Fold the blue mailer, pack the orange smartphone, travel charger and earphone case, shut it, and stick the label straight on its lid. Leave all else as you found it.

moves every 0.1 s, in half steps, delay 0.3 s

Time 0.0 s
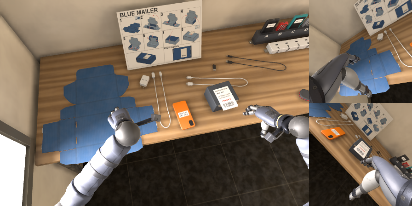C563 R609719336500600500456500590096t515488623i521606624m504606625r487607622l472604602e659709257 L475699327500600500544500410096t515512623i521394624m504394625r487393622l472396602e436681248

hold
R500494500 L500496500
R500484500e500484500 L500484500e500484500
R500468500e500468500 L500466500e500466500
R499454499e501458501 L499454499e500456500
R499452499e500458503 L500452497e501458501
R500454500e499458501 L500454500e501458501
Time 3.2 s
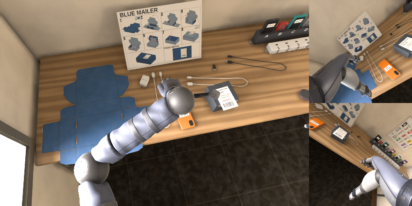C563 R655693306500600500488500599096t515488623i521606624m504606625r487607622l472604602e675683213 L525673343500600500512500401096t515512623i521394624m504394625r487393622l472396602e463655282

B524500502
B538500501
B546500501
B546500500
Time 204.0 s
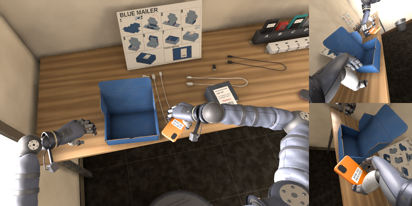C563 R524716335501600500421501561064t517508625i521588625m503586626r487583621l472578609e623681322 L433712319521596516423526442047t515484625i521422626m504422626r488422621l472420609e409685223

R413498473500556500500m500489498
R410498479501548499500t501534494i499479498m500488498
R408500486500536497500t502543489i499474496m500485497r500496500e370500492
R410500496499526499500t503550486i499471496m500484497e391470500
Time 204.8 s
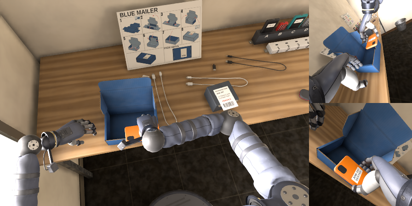C563 R487716328500600500477500597063t516508624i521587625m503586626r487582621l472578609e568685326 L433712319521596516423526442047t515484625i521422626m504422626r488422621l472420609e409685223

R479498545500500500500t502541490i500475497m501486497r501497500e490490501
Rt501535493i500479498m501488498r501498500e499496501
Rt500530495i500481498m501489498r500499500
Rt500528496i500482499m501490498
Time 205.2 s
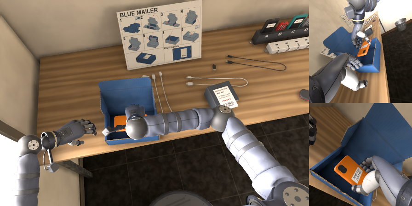C563 R478716339501600500480500598064t517508625i520587625m503586626r487582621l472578609e562680327 L433712319521596516423526442047t515484625i521422626m504422626r488422621l472420609e409685223

R501506501t500527496i500483499
R499538504t501534494i500480498m500489498
R497572503t502545489i499474497m500486497r500497500
R499584501t503551485i499470496m500483497r500496500
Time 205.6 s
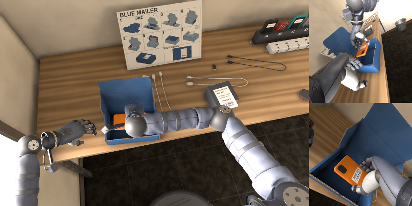C563 R478716340500600500480500598064t516507624i521587625m504586626r487582621l472578609e562680327 L433712319521596516423526442047t515484625i521422626m504422626r488422621l472420609e409685223

R500578500t503552484i499470495
R501560499i500469495m501483496e504522490
R501542499t503550485i500470495e503512494
R501528501501502501500t502546487i500472496m501484496
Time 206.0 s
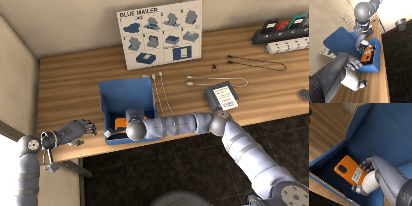C563 R477733340501600500480500598063t517509624i520587625m503586626r487581621l472578609e563688323 L433712319521596516423526442047t515484625i521422626m504422626r488422621l472420609e409685223

R500518500t502541490i499475497m500485497r500498500
R501512499t501536493i499478498m500487498r500499501
Rt501533494i500479498m500488498
Rt501531495i500480499
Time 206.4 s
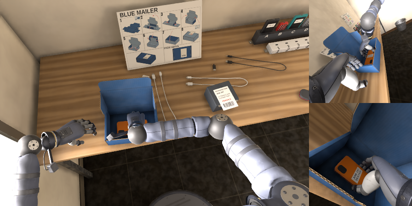C563 R477739340500600501480499598064t517508624i521587625m504586626r487581620l472578609e563690322 L433711319521596516423526442047t515484625i521422626m504422626r488422621l472420609e409685223

Rt501530496i500481499m500489498r500500502
R501508499496500501500t500523497i500486499m500492498r500500501
R503508500t500508500i500495500m500497500
R503506500t500499500i500501500m500501500r500501500l500501500
R501506501t500498500i500502500m500502500r500503500l500503500
R501502501t500498500i500503500m500503500r500504500l500504500
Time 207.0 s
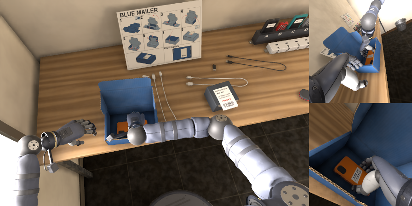C563 R477740340500600501480499598065t516508624i521588625m503587626r487580621l472578609e563690322 L433712318521596516423526442047t515484625i521422626m504422626r488422621l472420609e409685223

R503490500t500497500i500504500m500504500r500506500l500505500
R503474500t499489499i500510500m500510500r500516501l500513498
R501442499t499492500i500507500m501507500r500512501 L500500500
R503416494t499496500i500501500m501502499e497464517
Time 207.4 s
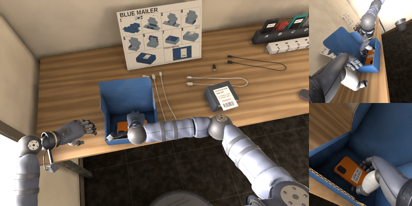C563 R477739340500600501480499598071t517504624i521591625m503589626r487583620l472582609e564690322 L433712319521596516423526442047t515484625i521422626m504422626r488422621l472420609e409685223

R509414478500498500500t499501500i500497500l501502499e500464517
R519426456l500502499e504474513
R534444437500494500500t500501500l500501500e514484512
R546460427500490500500t500501500e525472520
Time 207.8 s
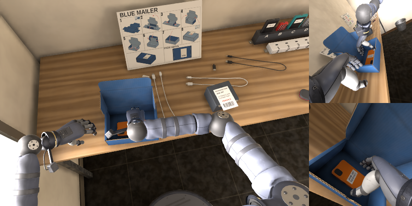C563 R478726339500600500480500598085t515496624i521597626m504596625r487596621l472594607e564684325 L433712319521596516423526442047t515484625i521422626m504422626r488422621l472420609e409685223

R567478443499486499500l500501500e552456531
R588490470499482499500e583462531
R603500497499476499500
R610504516499470499500
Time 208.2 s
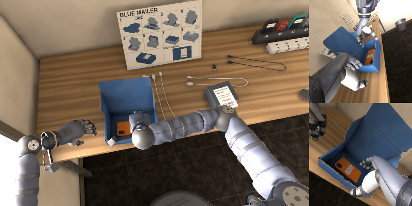C563 R486714326499600501474499597083t515498624i521596626m504595625r487596621l472595607e570678330 L433712319521596516423526442047t515484625i521422626m504422626r488422621l472420609e409685223

R608506532499466499500
R604506541499462499500
R595506550499458499500
R587504558499456499500
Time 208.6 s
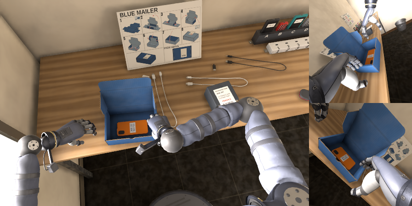C563 R508714326499600501456499590082t515498624i521596626m504595625r487596621l472596606e599675332 L433712319521596516423526442047t515484625i521422626m504422626r488422621l472420609e409685223

R568504568500460500500
R547504574500464500500
R521504582500466500500
R500502589500470500500
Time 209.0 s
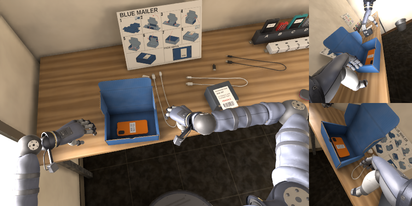C563 R528715338500600500430500572082t515498624i521596626m504595625r487596621l472596606e629668324 L433712319521596516423526442047t515484625i521422626m504422626r488422621l472420609e409685223

R486502595500472500500
R479504596500472500500
R476504596501472501500
R477502589501476501500
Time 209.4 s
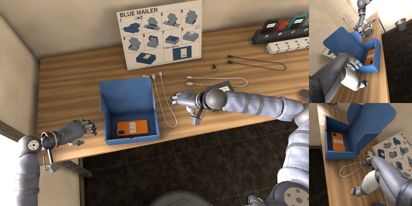C563 R532716356500600500415500552082t515498624i521596626m504595625r487596621l472596606e629666324 L433712319521596516423526442047t515484625i521422626m504422626r488422621l472420609e409685223

R486500555503486500500
hold
R503500500
R504500499500500500500
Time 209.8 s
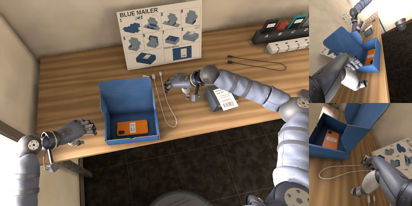C563 R527717376500600499407500536082t515498624i521596626m504595625r487596621l472596606e618667329 L433712319521596516423526442047t515484625i521422626m504422626r488422621l472420609e409685223

hold
hold
hold
hold
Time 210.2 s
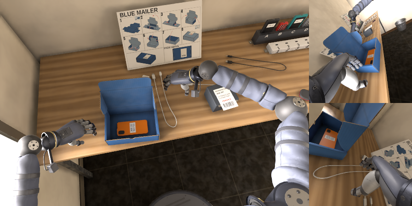C563 R527717377500600500406500535082t515498624i521596626m504595625r487596621l472596606e618667329 L433712319521596516423526442047t515484625i521422626m504422626r488422621l472420609e409685223

B504500500
B517500500
B532500500
R496506510 B541500502
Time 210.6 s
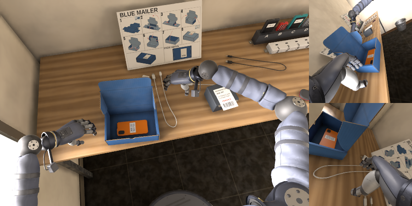C563 R527717377500600500406500535082t515498624i521596626m504595625r487596621l472596606e618667330 L433712319521596516423526442047t515484625i521422626m504422626r488422621l472420609e409685223

B540500502
B531500502
R503494492 B515500501
hold
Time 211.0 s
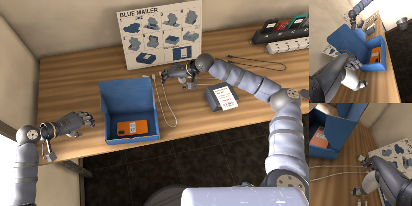C563 R522717390500600500406500535082t515498624i521596626m504595625r487596621l472596606e612667344 L428712333521596516423526442047t515484625i521422626m504422626r488422621l472420609e403685238

hold
hold
hold
hold
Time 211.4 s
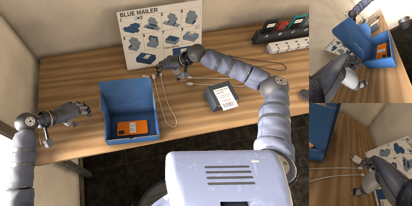C563 R519717395500600500406500534082t515498624i521596626m504595625r487596621l472596606e610667348 L426712337521596516423526442047t515484625i521422626m504422626r488422621l472420609e402685241

hold
hold
R456504512500496500500t500504500i500497500m500496500r500496500l500497501
R409514530500492500500t500506500i500496500m500495500r500494500l500496502
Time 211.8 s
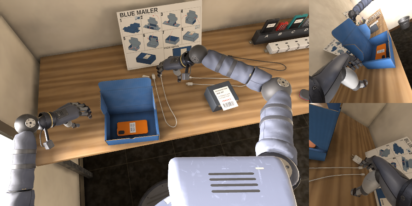C563 R519717396500600499406500535082t515498624i521596626m504595625r487596621l472596606e611667348 L426712338521596516423526442047t515484625i521422626m504422626r488422621l472420609e402685241

R388520536500490500500t500506500i500496500m500495500r500494500
R389520535503492500500t500505500i500496500m500496500r500496500l500496501
R406522527503492500500t500503500i500496500l500497501
R427526523503494500500t500510500i500496500m500497500
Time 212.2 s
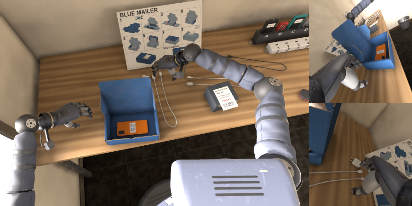C563 R507719399500600499405500531074t515503624i521592626m504591625r487591621l472593608e594670352 L426712337521596516423526442047t515484625i521422626m504422626r488422621l472420609e402685241

R456540515501496501500t500501500i500498500m500499500
R480550505t500498500
R496534501
R500510500
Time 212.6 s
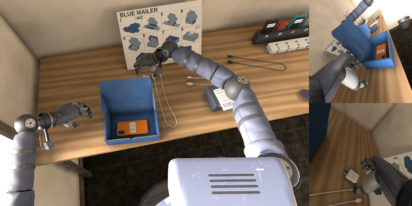C563 R489724405500600500403500526062t515510624i521587626m504587625r488588621l472590609e573672352 L426712337521596516423526442047t515484625i521422626m504422626r488422621l472420609e402685241

hold
hold
hold
hold
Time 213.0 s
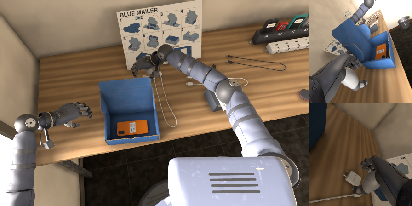C563 R488730406500600500403500526066t515507624i521587626m504587625r488588621l472590609e571675351 L426712337521596516423526442047t515484625i521422626m504422626r488422621l472420609e402685241

hold
hold
R499500501
hold
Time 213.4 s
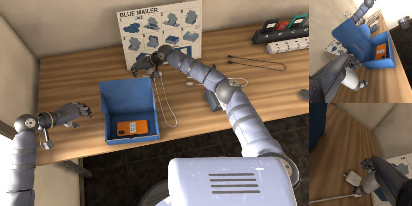C563 R488730406500600500403500525066t515507624i521587626m504587625r488588621l472590609e572675351 L426712337521596516423526442047t515484625i521422626m504422626r488422621l472420609e402685241

R500498500
hold
R501510499t500509500i500492500m500492500r500491500l500491500
R499532496t500512500i500488500m500488500r500488500l500487500e499506496
R499546496t500512500i500489500m500488500r500488500l500489500e492516494
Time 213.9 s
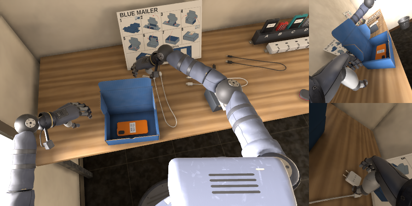C563 R487730406500600500403500525066t515507624i521587626m504587625r488588621l472590609e571675351 L426712337521596516423526442047t515484625i521422626m504422626r488422621l472420609e402685241

R501546499t500510500i500488500m500488500r500488500l500488500e492522491
R501536499t500509500i500488500m500488500r500488500l500489500
Rt500509500i500494500m500495500r500495500l500495500
R500504500t500507498i500496498m500499499r500496500l500497500
